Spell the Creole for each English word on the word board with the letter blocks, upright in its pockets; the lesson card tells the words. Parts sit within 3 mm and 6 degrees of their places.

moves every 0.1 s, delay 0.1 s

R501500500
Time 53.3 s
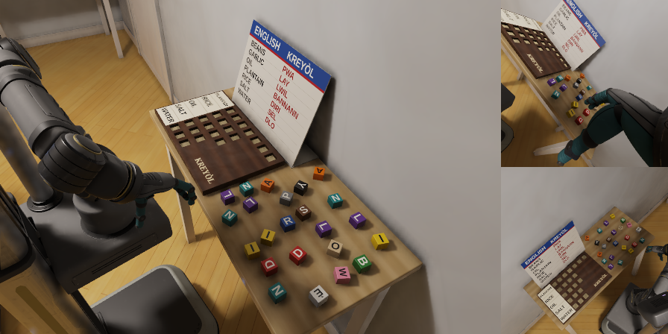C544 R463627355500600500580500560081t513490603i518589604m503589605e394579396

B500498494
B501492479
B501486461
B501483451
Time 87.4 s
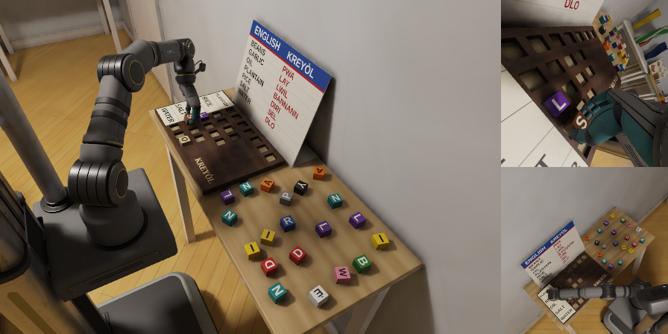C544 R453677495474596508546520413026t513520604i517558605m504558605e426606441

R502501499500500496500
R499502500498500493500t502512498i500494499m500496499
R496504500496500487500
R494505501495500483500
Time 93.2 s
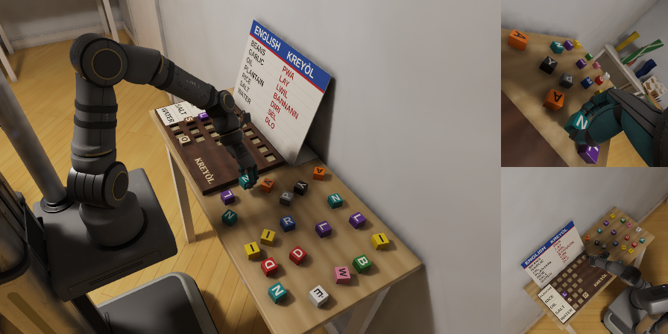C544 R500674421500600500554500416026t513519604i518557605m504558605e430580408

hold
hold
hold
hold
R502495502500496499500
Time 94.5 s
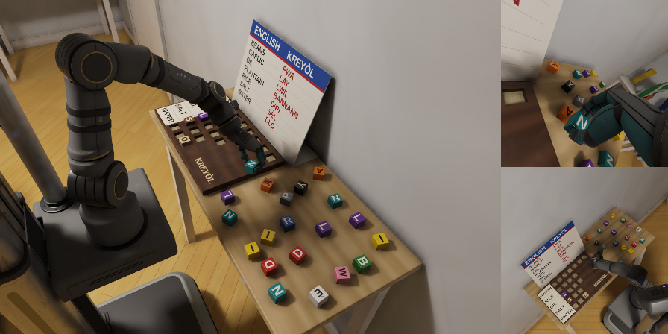C544 R505668430508600497585491448026t513519604i518557605m504558605e427578403

R509499516497478496500
R509499517496478497500
R509499517496478497500
R509500517496478497500
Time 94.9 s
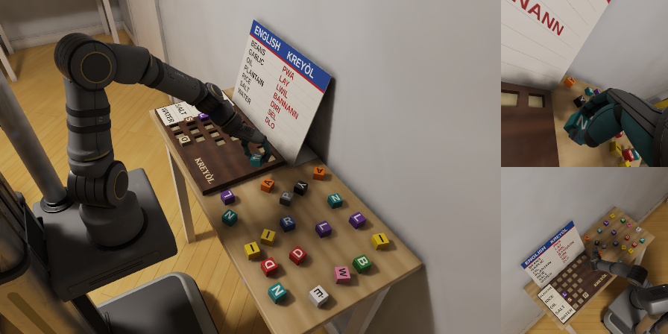C544 R508667436514599495596486474026t513519604i518557605m504558605e427578403

R509500516496478497500
R509500516495478497500
R509500517495478497500
R509501517495478497500e500502510
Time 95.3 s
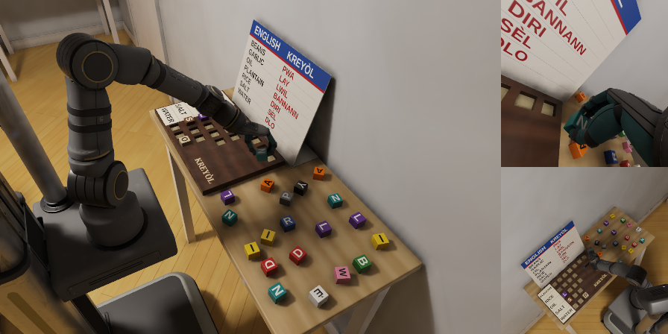C544 R512668442519598493598481503026t513519604i518557605m504558605e428579404

R509502517494478497500e500503511
R509503516494478497500
R509504516494479497500
R509506516494481498500
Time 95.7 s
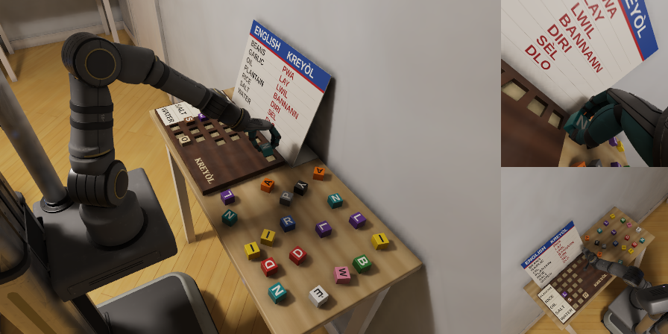C544 R515669448525597491593479531026t514519604i518557605m504558605e428580408

R508509515495484498500
R506513511497490499500
R503515505
R502511502
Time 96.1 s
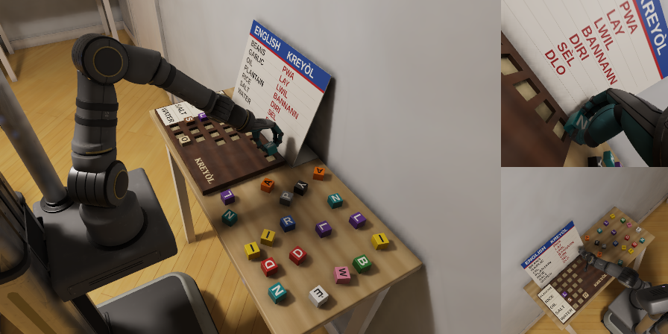C544 R517672452527596490587480545026t514519604i518557605m504558605e429582413

R501506500
hold
hold
hold
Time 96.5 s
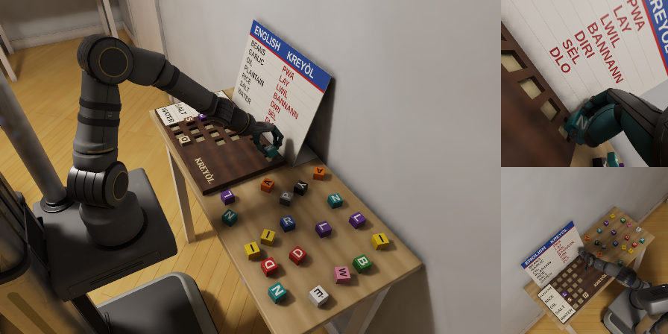C544 R517675453527596491587480545026t514519604i518557605m504558605e431583414

R501504499500499500500
R500507499499498500500
R500507499499498500500
R498504500
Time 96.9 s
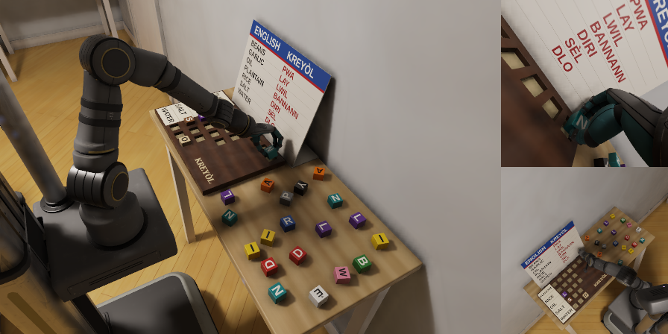C544 R517677453528596490586480547026t514519604i518557605m504558605e432584414

R497503500
hold
R500502499501500503500
R502503499502500507500
